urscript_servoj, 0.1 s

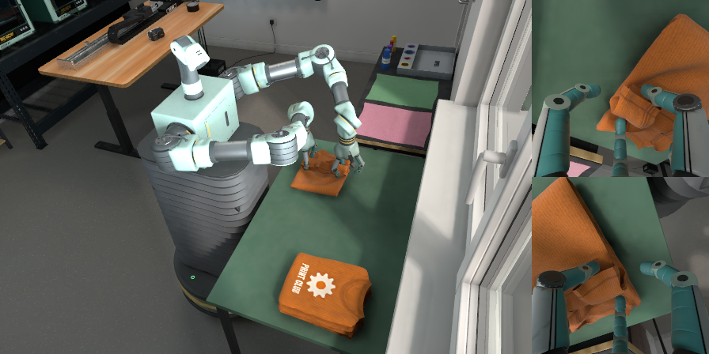R joints 96 -12 -102 94 -112 86 139, 356 175 44, 0 7 -100, -51 86 6, 66, tips 0 -42 146, 35 20 147, -35 20 146. L joints 106 27 -121 94 -103 82 -82, 528 175 44, 0 8 -100, -49 -87 -7, 65, tips 0 41 147, 35 -20 147, -35 -20 147. Torso joints 248. Base. Camera 787 -958 1094, -35 64 -68, 91 40 -9
servoj([1.6718, -0.2044, -1.7742, 1.6435, -1.9503, 1.5081, 2.4289]) # right
rq_move(137) # right
set_thumb([0.000, -0.042, 0.146]) # right
set_index([0.035, 0.020, 0.147]) # right
set_middle([-0.035, 0.020, 0.146]) # right
servoj([1.8459, 0.4787, -2.1167, 1.6382, -1.7937, 1.4394, -1.4371]) # left
rq_move(138) # left
set_thumb([0.000, 0.041, 0.147]) # left
set_index([0.035, -0.020, 0.147]) # left
set_middle([-0.035, -0.020, 0.147]) # left
set_torso([0.248])
set_base([0.000, 0.000, 0.0000])

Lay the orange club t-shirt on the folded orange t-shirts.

servoj([1.6595, -0.1778, -1.7614, 1.6837, -1.9734, 1.4802, 2.4611]) # right
rq_move(128) # right
set_thumb([0.000, -0.044, 0.146]) # right
set_index([0.038, 0.022, 0.146]) # right
set_middle([-0.038, 0.022, 0.146]) # right
servoj([1.8550, 0.4498, -2.1330, 1.6221, -1.7992, 1.4647, -1.4394]) # left
rq_move(129) # left
set_thumb([0.000, 0.043, 0.147]) # left
set_index([0.038, -0.022, 0.147]) # left
set_middle([-0.038, -0.022, 0.147]) # left
set_base([0.000, 0.000, -0.0003])
